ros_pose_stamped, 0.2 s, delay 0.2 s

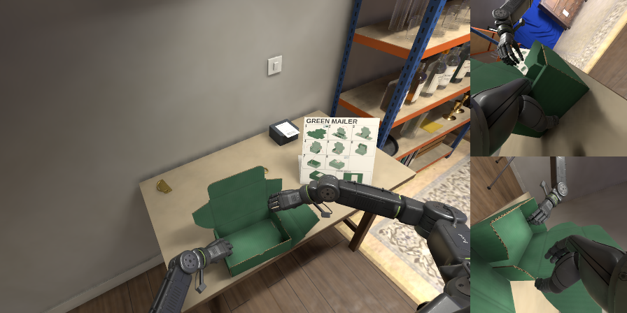R 570 -160 905, 52 10 -85, 15 97 21, 39, tips 13 13 104, 18 65 105, 3 65 105, -10 65 102, -24 67 91. L 558 79 804, 27 -23 -93, 3 97 -23, 17, tips 12 -24 104, 17 -54 106, 3 -54 105, -10 -54 102, -23 -56 92. Base. Camera 145 184 1672, 67 -30 -68, -47 -88 -8
right_pose: {position: {x: 0.5697, y: -0.1600, z: 0.9052}, orientation: {x: 0.101, y: 0.956, z: 0.080, w: 0.264}}
right_gripper: {position: 0.0394}
right_thumb: {thumb_x: 0.0126, thumb_y: 0.0130, thumb_z: 0.1042}
right_index: {index_x: 0.0179, index_y: 0.0649, index_z: 0.1054}
right_middle: {middle_x: 0.0028, middle_y: 0.0651, middle_z: 0.1048}
right_ring: {ring_x: -0.0102, ring_y: 0.0654, ring_z: 0.1021}
right_little: {little_x: -0.0235, little_y: 0.0669, little_z: 0.0914}
left_pose: {position: {x: 0.5582, y: 0.0793, z: 0.8040}, orientation: {x: -0.004, y: 0.983, z: -0.117, w: 0.139}}
left_gripper: {position: 0.0167}
left_thumb: {thumb_x: 0.0118, thumb_y: -0.0244, thumb_z: 0.1045}
left_index: {index_x: 0.0173, index_y: -0.0536, index_z: 0.1055}
left_middle: {middle_x: 0.0034, middle_y: -0.0538, middle_z: 0.1052}
left_ring: {ring_x: -0.0101, ring_y: -0.0544, ring_z: 0.1021}
left_little: {little_x: -0.0231, little_y: -0.0562, little_z: 0.0916}
base: {forward: 0.0000, left: 0.0000, turn_left: 0.000}

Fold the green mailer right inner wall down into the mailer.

right_pose: {position: {x: 0.5697, y: -0.1600, z: 0.9049}, orientation: {x: 0.100, y: 0.956, z: 0.080, w: 0.264}}
right_gripper: {position: 0.0395}
right_thumb: {thumb_x: 0.0127, thumb_y: 0.0129, thumb_z: 0.1042}
right_index: {index_x: 0.0179, index_y: 0.0650, index_z: 0.1054}
right_ring: {ring_x: -0.0102, ring_y: 0.0656, ring_z: 0.1022}
right_little: {little_x: -0.0235, little_y: 0.0671, little_z: 0.0914}
left_pose: {position: {x: 0.5583, y: 0.0790, z: 0.7998}, orientation: {x: -0.002, y: 0.981, z: -0.135, w: 0.140}}
left_gripper: {position: 0.0000}
left_thumb: {thumb_x: 0.0131, thumb_y: -0.0297, thumb_z: 0.1043}
left_index: {index_x: 0.0173, index_y: -0.0497, index_z: 0.1056}
left_middle: {middle_x: 0.0034, middle_y: -0.0518, middle_z: 0.1051}
left_ring: {ring_x: -0.0101, ring_y: -0.0464, ring_z: 0.1022}
left_little: {little_x: -0.0233, little_y: -0.0534, little_z: 0.0917}
